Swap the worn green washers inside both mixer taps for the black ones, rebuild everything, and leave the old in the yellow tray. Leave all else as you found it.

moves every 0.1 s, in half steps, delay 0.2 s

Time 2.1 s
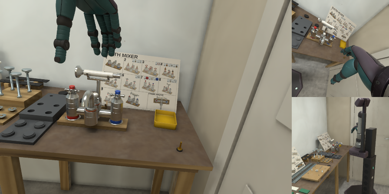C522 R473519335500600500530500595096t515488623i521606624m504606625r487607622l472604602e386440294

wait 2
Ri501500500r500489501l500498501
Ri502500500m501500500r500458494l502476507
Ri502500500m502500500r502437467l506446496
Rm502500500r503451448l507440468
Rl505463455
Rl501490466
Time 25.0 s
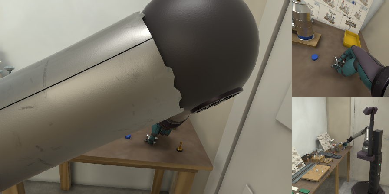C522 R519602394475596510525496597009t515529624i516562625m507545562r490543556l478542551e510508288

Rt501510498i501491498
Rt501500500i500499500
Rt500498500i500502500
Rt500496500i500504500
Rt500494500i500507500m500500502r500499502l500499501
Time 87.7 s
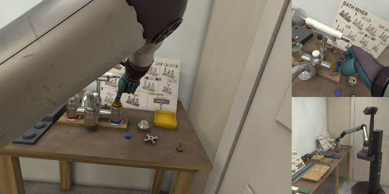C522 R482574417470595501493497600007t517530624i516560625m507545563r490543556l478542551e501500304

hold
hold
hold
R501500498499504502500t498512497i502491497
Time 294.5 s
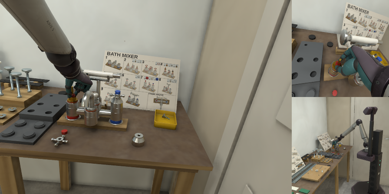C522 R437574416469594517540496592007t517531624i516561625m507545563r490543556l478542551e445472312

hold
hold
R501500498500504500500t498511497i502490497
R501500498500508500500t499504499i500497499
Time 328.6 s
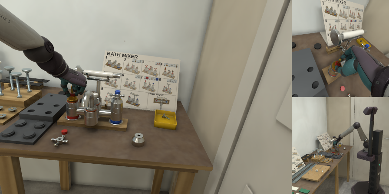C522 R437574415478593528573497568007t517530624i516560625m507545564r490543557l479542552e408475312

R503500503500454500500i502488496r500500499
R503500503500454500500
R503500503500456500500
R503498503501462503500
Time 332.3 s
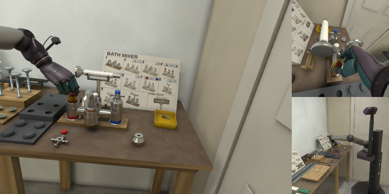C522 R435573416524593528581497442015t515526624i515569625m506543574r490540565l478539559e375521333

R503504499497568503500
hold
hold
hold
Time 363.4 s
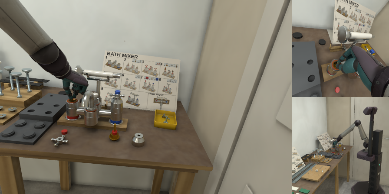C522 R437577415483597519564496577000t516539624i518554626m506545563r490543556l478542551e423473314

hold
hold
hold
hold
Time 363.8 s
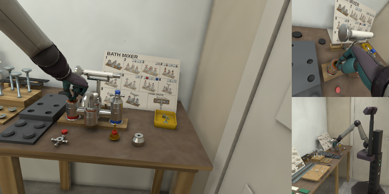C522 R437578415483597519564496577000t517539624i518554626m506545563r490543556l478542551e423473315

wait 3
Rt501505499i500494498
Rt499500500i500499500
Rt500498500i500502500
Rt500496500i500504500
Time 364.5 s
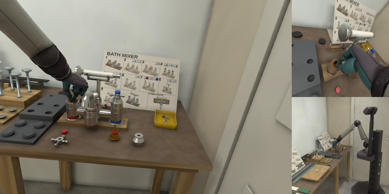C522 R437578415483597519564496577000t517538625i517554626m506545563r490543556l478542551e423473315

Rt500494499i499507499m500499503r500499502l500499501
Rt499494500m500500504r500497503l500499504
Rt499498500i499503500m500497505r500499505l500499503
Rt498500500m500499506r500499503l501499505
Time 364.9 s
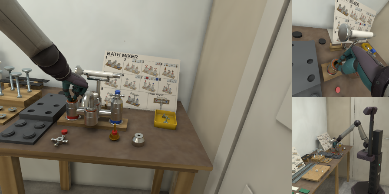C522 R437578415483597519564496577004t517533624i517560626m506544564r490542557l478541552e423473315

R501492496t498501500i499499500m500500508r500499507l501499505
R501482496t499506499i500494498m500501504r500499504l501499503
R501476496t500504499i500495498m500501499r500500501l501500500
Rt500499500i500501500m500500501r500500501l500500501
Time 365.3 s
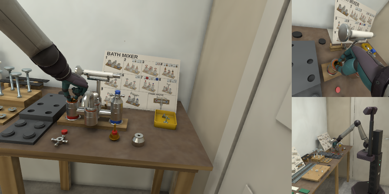C522 R437578415483597519564496577004t515533624i516561626m506543573r490540564l479539558e423473314

Rt500496501r500500502
R501494498m500500502
hold
hold
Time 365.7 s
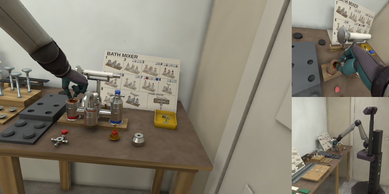C522 R437575415483597519564496577003t515534624i516560625m507543574r490540566l478539559e424472313

hold
R519466490501492503500t500488500i499513500
R536434481501486503500t500487500i499514500
R559398472503478503500t500489500
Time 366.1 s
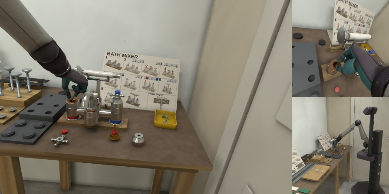C522 R437575415482597519563496577008t515530625i516563625m507543574r490540566l478539560e425471312

R570382465503472503500e579470409
R579384462502470505500e563476412
R585394458502468505500
R598422452502466505500
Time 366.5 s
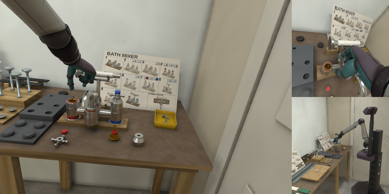C522 R447559410478596518553497585024t515519624i515574625m507543574r490540566l478539560e438467300

R616450443503466503500
R623494442502466505500
R620536443504464506500
R604580452504464506500
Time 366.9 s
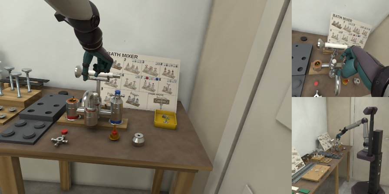C522 R463549402473595514538497592024t515519624i515574625m507543574r490540566l478539560e445465291

R586612461504466506500
R572630466502468505500
R562636469502468505500
R554628473501470504500
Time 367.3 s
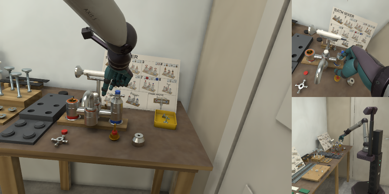C522 R477564396468594510520497598024t515519624i515574625m507543574r490540566l478539560e460469296

R547610476501474503500
R531578484501482503500
R519544490
hold
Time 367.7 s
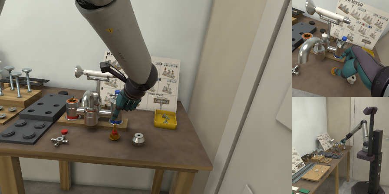C522 R485582392464593505506497600024t515519624i515574625m507543574r490540566l478539560e477478301

hold
hold
hold
hold
hold
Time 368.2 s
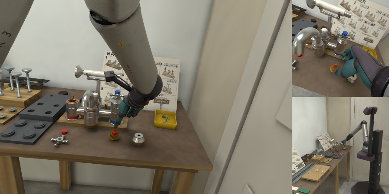C522 R486585391464593505504496600024t515519624i515574625m507543574r490540566l478539560e480480301

R498500499
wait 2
R494516500t500503500
R489532500t500507499i500495500m500500499r500500499l501500499
R487548500t500503500i500496500m499500500r500501500l501500500
R490550499t500504500
R494546498t500499500i500501500m500500501
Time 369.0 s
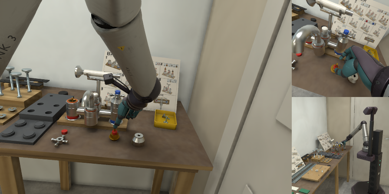C522 R485588392464593505504496600018t515524624i515571625m506543573r490540566l479539559e482482302

R496536499i500499500
R498526499i500499500
R498518499i500499500
hold
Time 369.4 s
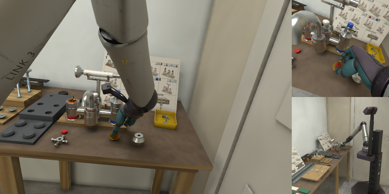C522 R484595392464593505504497600018t515523624i515570625m506543574r490541566l479539559e486485304

R501504498
hold
hold
hold
Rt500504500i500496500
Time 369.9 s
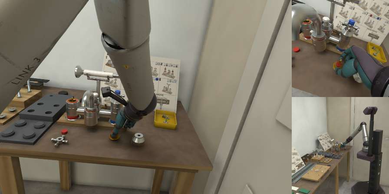C522 R484596392464593505504496600019t515523624i515570625m506543574r490541566l479539559e487486304

hold
Rt500504500i500496500
Rt500503500i500496500
Rt500503500i500496500
Rt500503500i500495500
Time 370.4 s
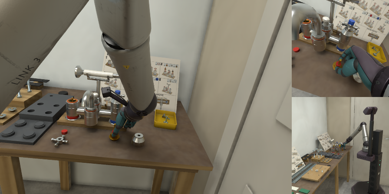C522 R484596392464593505504496600013t515527624i515566625m506543574r490541566l479539559e487486304

Rt500504500i500495500
Rt500504500i500495500
Rt500502499i500497499
Rt501508498i502491497m500500498r500500498l500500499
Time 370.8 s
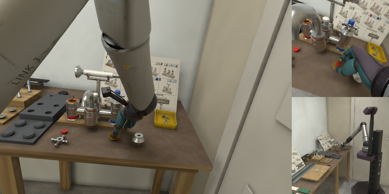C522 R484596392464593505504496600008t515529624i515562626m506543574r490541566l479539559e487486304

Rt501515495i502486494m500500497r500500497l500500497
Rt501517495i502484494m500500497r500500497
R498494499t501517495m500500497r500500497l501500497
R498470499i503485495m500500497r500500497
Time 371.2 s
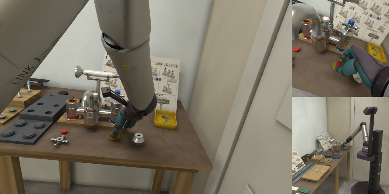C522 R484596392464593505504497600006t515530624i516560625m506543572r490541564l479539558e487486304

R494440500m500500497r500500497l501501498
R485404505501508498500m500500497r500500497l500500498
R473380510501514498500
R460364516500520500500t502516495m500500497r500501497l500500498
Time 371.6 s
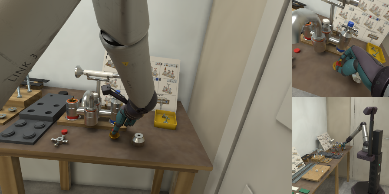C522 R484592392464593505504496600006t515531624i517560625m507544568r490540560l479540555e482482302

R455358518500522500500
R450356521500524500500t503516495m500500497l500501498
R450358522500526500500m500501498r499501498
R439364527500528500500
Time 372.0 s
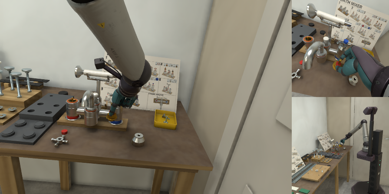C522 R478571395465593509515496599006t515531624i517560625m507544565r490541557l479540552e465471297

R424378535500528500500
R404410544502528501500m500501499r500501499l500501499
R386448553502528501500
R379496559502528501500
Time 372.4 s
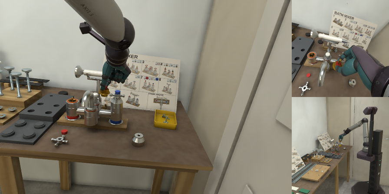C522 R469551399467594513529497596006t515531624i517560625m507545564r490542556l478541551e449466292

R379534559502528501500
R390570552502528501500
R401590546502526501500
R417592536502522501500
